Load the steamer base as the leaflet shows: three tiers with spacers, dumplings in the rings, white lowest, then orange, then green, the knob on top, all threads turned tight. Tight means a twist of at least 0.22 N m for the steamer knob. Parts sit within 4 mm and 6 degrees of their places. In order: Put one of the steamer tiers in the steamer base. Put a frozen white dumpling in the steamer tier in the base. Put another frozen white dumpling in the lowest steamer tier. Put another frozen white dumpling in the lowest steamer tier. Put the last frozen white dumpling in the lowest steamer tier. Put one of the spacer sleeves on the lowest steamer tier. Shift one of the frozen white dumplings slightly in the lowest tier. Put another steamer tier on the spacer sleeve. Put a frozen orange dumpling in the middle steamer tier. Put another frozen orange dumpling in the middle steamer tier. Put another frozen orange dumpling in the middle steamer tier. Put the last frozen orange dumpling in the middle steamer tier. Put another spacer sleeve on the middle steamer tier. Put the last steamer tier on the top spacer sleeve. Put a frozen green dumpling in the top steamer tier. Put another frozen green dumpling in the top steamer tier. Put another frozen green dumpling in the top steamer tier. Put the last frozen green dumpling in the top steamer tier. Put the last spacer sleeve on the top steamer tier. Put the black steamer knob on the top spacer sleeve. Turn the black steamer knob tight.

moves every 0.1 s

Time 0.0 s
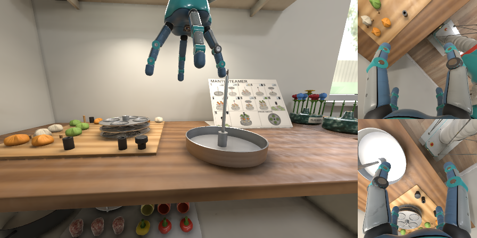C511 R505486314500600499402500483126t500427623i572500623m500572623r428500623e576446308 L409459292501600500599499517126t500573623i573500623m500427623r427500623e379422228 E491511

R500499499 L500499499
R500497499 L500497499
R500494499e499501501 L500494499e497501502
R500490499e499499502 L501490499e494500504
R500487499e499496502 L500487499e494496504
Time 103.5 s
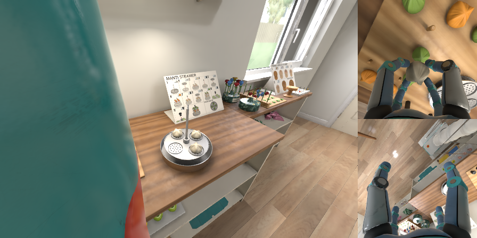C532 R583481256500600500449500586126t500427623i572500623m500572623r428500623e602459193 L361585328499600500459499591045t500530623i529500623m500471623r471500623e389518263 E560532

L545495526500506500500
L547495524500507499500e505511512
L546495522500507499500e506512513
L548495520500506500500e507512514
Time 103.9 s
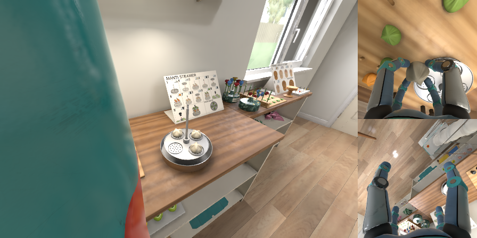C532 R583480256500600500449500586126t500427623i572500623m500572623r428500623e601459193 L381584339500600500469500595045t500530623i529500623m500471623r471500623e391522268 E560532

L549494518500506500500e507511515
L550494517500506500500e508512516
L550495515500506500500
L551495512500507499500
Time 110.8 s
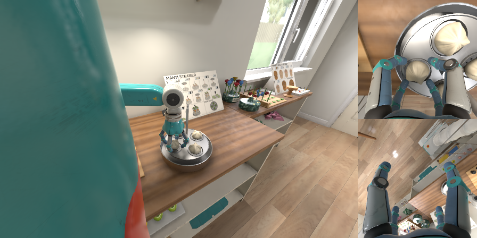C532 R583480256500600500449500586126t500427623i572500623m500572623r428500623e601458193 L496589345500600500528500596059t500537623i536500623m500464623r464500623e425527334 E560532

L499489500
L499474500
L489468502
L472472505500501500500
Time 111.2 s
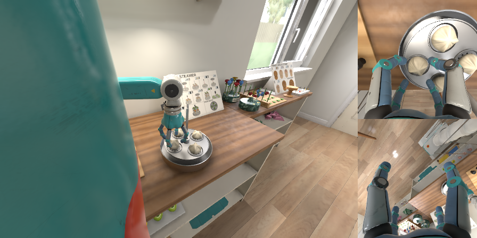C532 R583480256499600500449500586126t500427623i572500623m500572623r428500623e601458193 L494581346500600501528500596060t500537623i537500623m500463623r463500623e422523336 E560532

L458483506500503500500
L450493505500503500500e456474487
L449500497500503500500
L450504486500503500500
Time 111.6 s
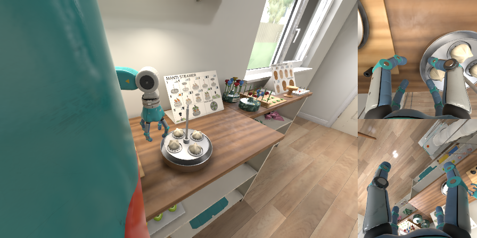C532 R583480256500600500449500586126t500427623i572500623m500572623r428500623e601459193 L474577347500600501532499595060t500537623i537500623m500463623r463500623e404512331 E560532

L454506477500503500500
L457508471500503500500
L461509465500503500500
L465509461500503500500
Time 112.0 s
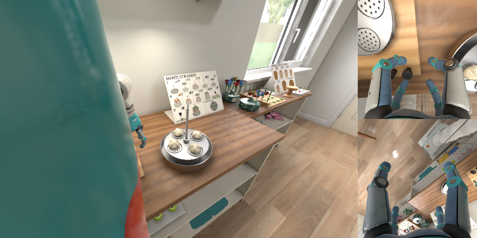C532 R583480256499600500449500586126t500427623i572500623m500572623r428500623e601459193 L455581335500600501537499593060t500537623i537500623m500463623r463500623e389503319 E560532

L470509459
L475509459499502500500
L482507465500502500500
L488505474500502500500
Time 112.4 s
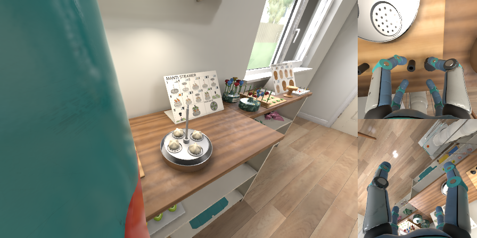C532 R583480256500600500449500586126t500427623i572500623m500572623r428500623e601459194 L445585318500600501540499592060t500537623i537500623m500463623r463500623e381499305 E560532

L492503484
L496501492
hold
hold
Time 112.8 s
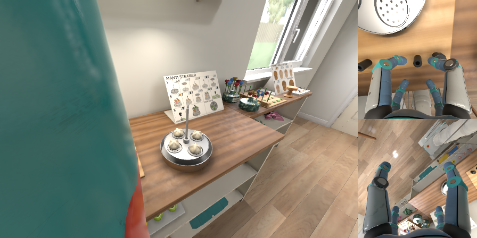C532 R583480256500600500449500586126t500427623i572500623m500572623r428500623e601459193 L443586313500600500541500591060t500537623i537500623m500463623r463500623e380499301 E560532

hold
L500510499t500495500i495500500m500505500r505500500
L500520498t500494500
L499522498t500493498i491500498m500510498r509500498
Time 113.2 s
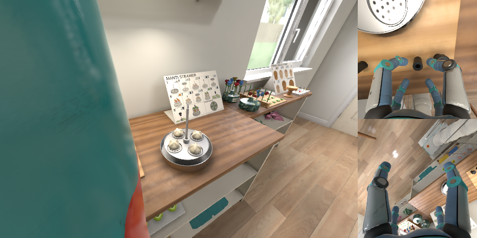C532 R583480256500600500449500586126t500427623i572500623m500572623r428500623e601459193 L443592313500600500541500591052t500532623i533500623m500467623r467500623e381502300 E560532

L499520499t500497500i498500500m500502500r502500500
L500518499t500496500i496500500m500504500r504500500
L500514500i498500501m500503501r502500501
L500508500i497500501r503500501
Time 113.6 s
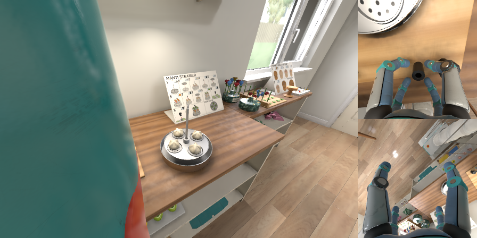C532 R583480256500600500449500586126t500427623i572500623m500572623r428500623e601459193 L442599313500600500541500591043t500528623i529500623m500472623r471500623e383507298 E560532

Lt500495499i494500499m500507499r507500499
Lt500486495i481500493m500519493r519500493
Lt500497499i494500498m500505498r505500498
Lt500500502i500500502m500500502r500500502
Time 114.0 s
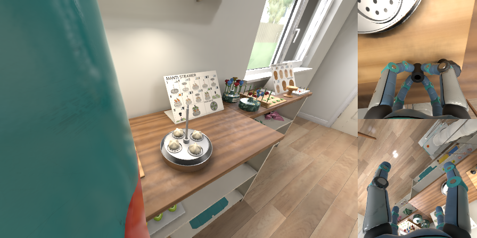C532 R583480256500600500449500586126t500427623i572500623m500572623r428500623e601459193 L443599313500600500541500591024t500520621i518500620m500482620r482500620e383508298 E560532

Lt500506503i506500504m500494504r493500504
Lt500499500i499500500m500501500r501500500
Lt500494498i492500497m500508497r508500497
Lt500496500i496500500m500504500r504500500
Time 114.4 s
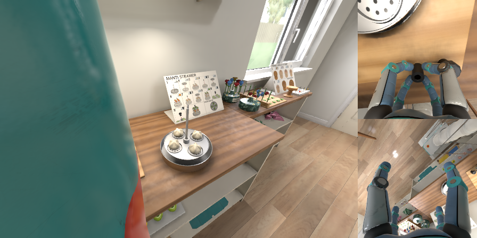C532 R583480256500600500449500586126t500427623i572500623m500572623r428500623e601459193 L443599313500600500541500591023t500520622i518500621m500483621r482500621e383508298 E560532

hold
Lt500502501i504500502m500496502r496500502
Lt500498499i497500499m500503499r503500499
L499497500t500495498i492500497m500508497r508500497
L499484500t500498501i498500501m500502501r502500501
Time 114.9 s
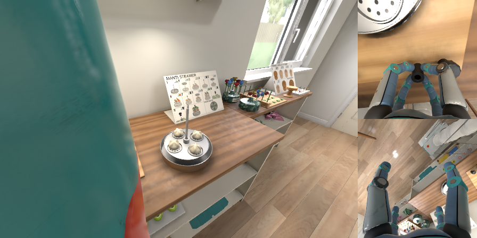C532 R583480256500600500449500586126t500427623i572500623m500572623r428500623e601459193 L442598313500600500541500591020t500518622i517500622m500484622r483500622e383507298 E560532

L501470501t500502501i501500501m500499501r499500501e494482508
L505461506t500498499i496500498m500503498r504500498e495478515
L511457512t500496497i493500496m500507496r507500496
L517459520t500494498i492500497m500508497r508500497
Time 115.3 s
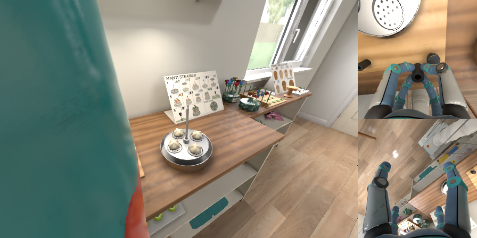C532 R583481256500600500449500586126t500427623i572500623m500572623r428500623e601459193 L446582317500600500541500591020t500518622i516500622m500484622r484500622e381499304 E560532

L522464525
L525465527t500496499
L527465526500499500500
L529466523r507500497e520499536
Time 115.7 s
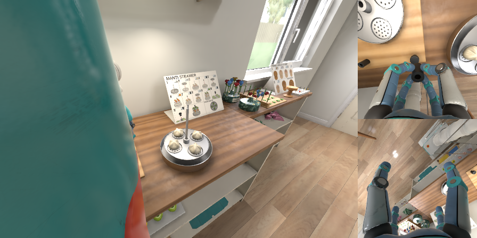C532 R583481256500600500449500586126t500427623i572500623m500572623r428500623e601459193 L457567328500600500540500592020t500518623i516500623m500484622r484500623e386497317 E560532

L531466521
L533466518
L535468515
L538468512
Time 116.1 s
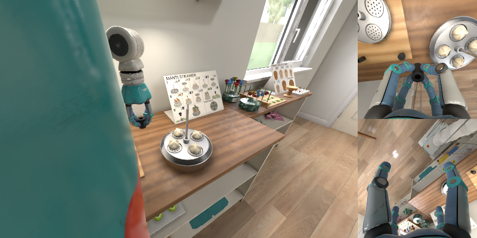C532 R583480256500600500449500586126t500427623i572500623m500572623r428500623e601458193 L472553336500600500540500592020t500518623i516500623m500484623r484500623e398497333 E560532

L539469509
L540470507e544495535
L540471508e545484534
L542475510e547486530
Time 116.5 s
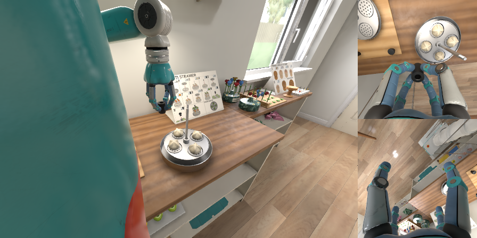C532 R583480256500600500449500586126t500427623i572500623m500572623r428500623e601459193 L489540339500600500540500592020t500518623i516500623m500484623r484500623e416495349 E560532

L544480513e548493524
L542488515e543496518
L538495516e538501512
L530499513e529501508
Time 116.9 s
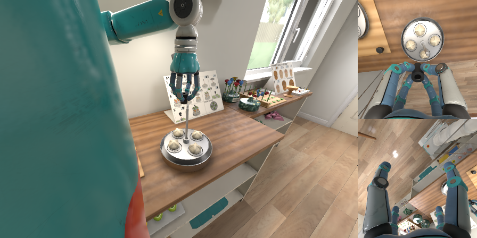C532 R583480256500600500449500586126t500427623i572500623m500572623r428500623e601458193 L507536346500600500540500592020t500518623i516500623m500484623r484500623e435493358 E560532

L521500509e520498505
L511500505e510497503
L504499502
L500499500500499500500
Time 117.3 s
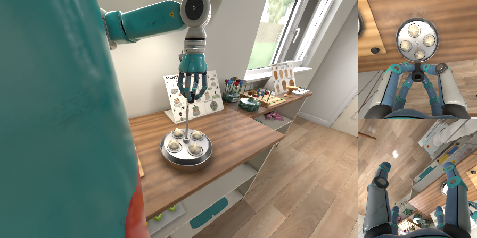C532 R583480256500600500449500586126t500427623i572500623m500572623r428500623e601458193 L512537348500600500540500592020t500518623i516500623m500484623r484500623e440492359 E560532

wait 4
L499498500
hold
hold
hold
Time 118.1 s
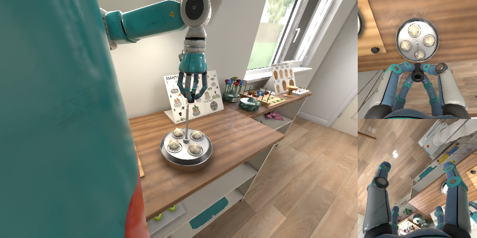C532 R583480256500600500449500586126t500427623i572500623m500572623r428500623e601458193 L511537348500600500539500592020t500518623i516500623m500484623r484500623e441492359 E560532

L496503507501500500500
L493508513502500500500
L493510511
L495511506501500500500
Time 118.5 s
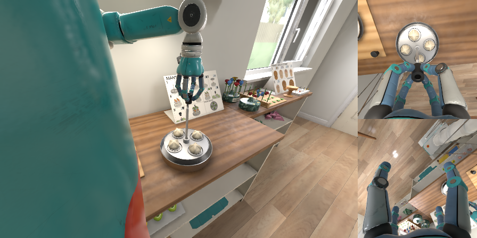C532 R583480256500600500449500586126t500427623i572500623m500572623r428500623e601458193 L510540352500600501539499592020t500518623i516500623m500484623r484500623e438491359 E560532

L498515502
L500518500
L499521499501500499500
L498523499502500497500
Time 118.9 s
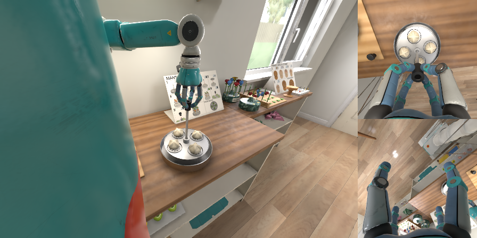C532 R583480256499600500449500586126t500427623i572500623m500572623r428500623e601458193 L509548353500600502539498592020t500518623i516500623m500484623r484500623e437495358 E560532

L498520499503500491500
L498515499504501486500
L497512499506501484500
L498513498506500483500
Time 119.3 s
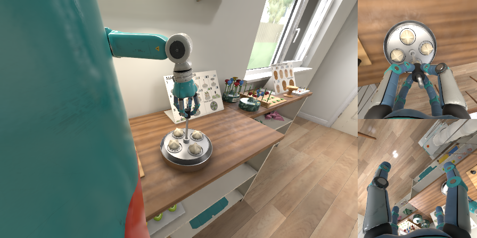C532 R583480256500600500449500586126t500427623i572500623m500572623r428500623e601458193 L509556353517598509539485591020t500518623i516500622m500485622r484500623e428496354 E560532

L498514498506500482500
L498514498506500481500
L499514498506500482500
L499515498506500484500t500494497i494500497m500505498
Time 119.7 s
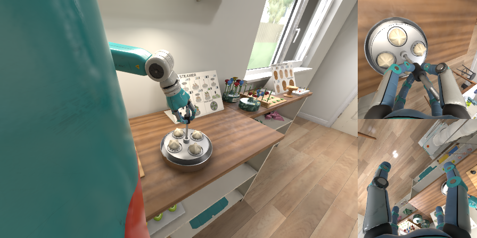C532 R583480256500600500449500586126t500427623i572500623m500572623r428500623e601458193 L509562353542589517532468589020t500519623i516500622m500486622r483500623e416499347 E560532

L500521499504501489500
L501529499502501495500i494500498m500503499
L501534499501500498500t500494498i495500499m500501500r506500497
L501533499t500495498i496501499
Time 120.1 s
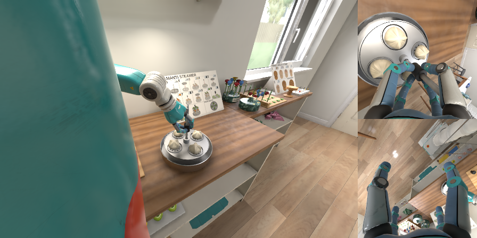C532 R583480256500600500449500586126t500427623i572500623m500572623r428500623e601458193 L508574352550584521529461587020t500520623i517500622m500486622r483500623e412509340 E560532

L501526499t500494497i495501498r506501497
L501518499t500493497i494501498m500503499r507501497
L501510499i493501498r507501497
Li493501498r507501497
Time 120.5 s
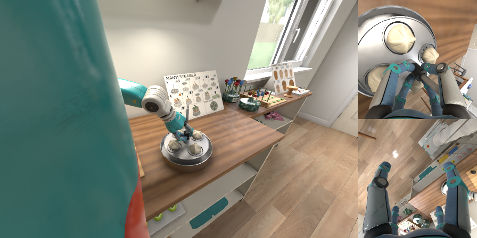C532 R583480256500600500449500586126t500427623i572500623m500572623r428500623e601458193 L509583352551584521529461587021t500520623i517500622m500486622r483500623e413514337 E560532

Li493501498r507501497
Li493502498r507502497
Li494502498r507502497
Lt500497499i497501499m500501500r503501499
Lt500501500i500500501m500499500r499500500
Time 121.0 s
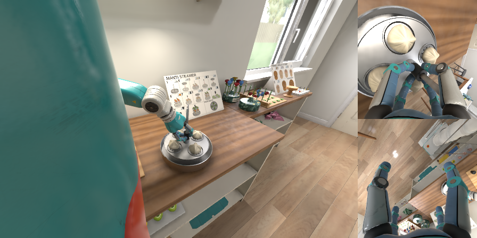C532 R583480256500600500449500586126t500427623i572500623m500572623r428500623e602458193 L508583352550584521529461587021t500520624i517500622m500486622r483500623e413514337 E560532

Lt500502500i502500500m500498500r498500500
Lt500503500i503500500m500497500r497500500
Lt500503500i504500500m500496500r496500500
L500499500t500504499i506500500m500493500r494500500
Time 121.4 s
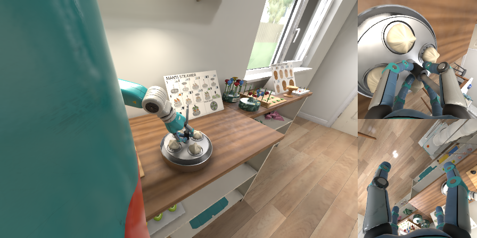C532 R583480256500600500449500586126t500427623i572500623m500572623r428500623e601458193 L509583352551584521529461587027t500523624i520500622m500483622r480500623e413515337 E560532

Lt500502499i506500500m500493501
Li504500500m500494501r496500500
Lm500496501
Li500500501
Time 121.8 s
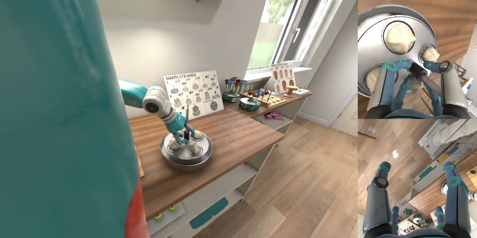C532 R583480256500600500449500586126t500427623i572500623m500572623r428500623e601458193 L509583352551584521529461587036t500525623i525500622m500476623r475500623e413515337 E560532

L499492499
L497481499e497486507
L486477495499500501500
L471481489
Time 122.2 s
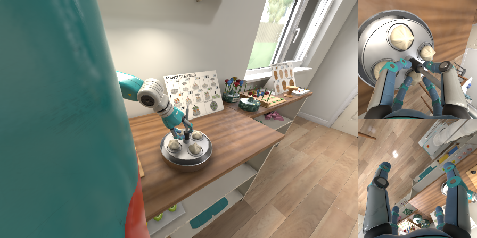C532 R583480256499600500449500586126t500427623i572500623m500572623r428500623e601458193 L505576351550584520529462588037t500525623i525500623m500475623r475500623e411509339 E560532

L464483485497498505500
L464482486494496510500
L472484489492494514500e499467513
L480489491491493515500
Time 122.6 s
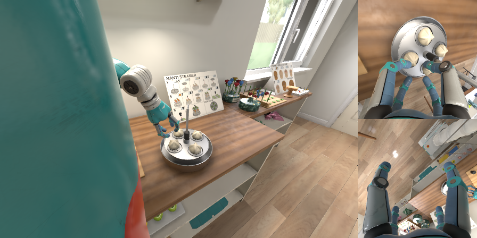C532 R583480256500600500449500586126t500427623i572500623m500572623r428500623e601459193 L491570345535593515528474593037t500525623i525500623m500475623r475500623e404496340 E560532

L491496493491493515500
L502505494492494515500
L512512496493494516500
L519517497493494515500
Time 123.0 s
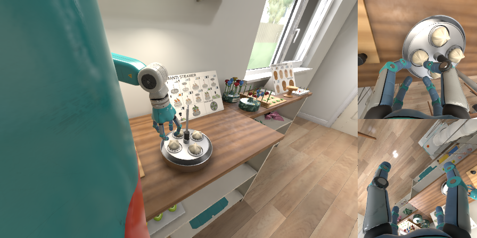C532 R583480256500600500449500586126t500427623i572500623m500572623r428500623e602459193 L492574343512599506523492597037t500525623i525500623m500475623r475500623e414500346 E560532

L520516497494495512500
L516512498496497509500
L509507499498498506500
hold
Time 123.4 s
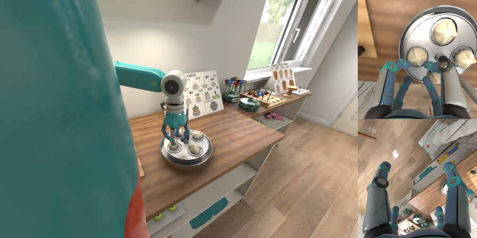C532 R583480256500600500449500586126t500427623i572500623m500572623r428500623e601459193 L498579342500600500519500598037t500525623i525500623m500475623r475500623e427511347 E560532

L500500499
hold
hold
L500499500
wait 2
L499499501t500501500i501500500m500498500r499500500
L495504506500499500500t500509500i510500500m500490500r490500500
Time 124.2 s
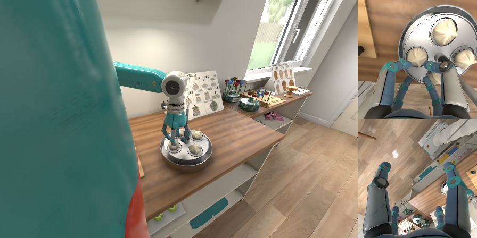C532 R583480256500600500449500586126t500427623i572500623m500572623r428500623e601459193 L498579342500600500518500598038t500526623i526500623m500474623r474500623e427512347 E560532

L492510511t500512500i512500500m500488500r488500500
L494515509500499500500
L497516504t500505500
L499516501
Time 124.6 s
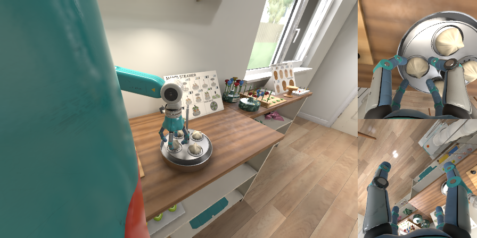C532 R583480256500600500449500586126t500427623i572500623m500572623r428500623e601459193 L496586345500600500517500599060t500537623i537500623m500464623r463500623e426513346 E560532

L500513500
L500507499
L499502500
hold
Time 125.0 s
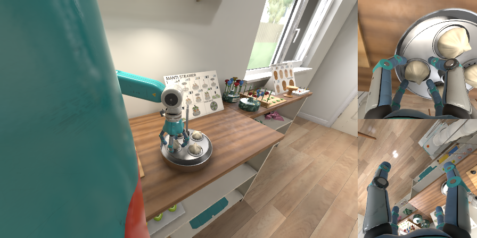C532 R583480256500600500449500586126t500427623i572500623m500572623r428500623e601459193 L496589346500600500517500599061t500537623i537500623m500463623r463500623e426515345 E560532

hold
Lt500496500i495500500m500504500r504500500
Lt500495500r505500500
Lt500495500i495500500m500505500r505500500
Lt500495500i495500500m500504500r505500500
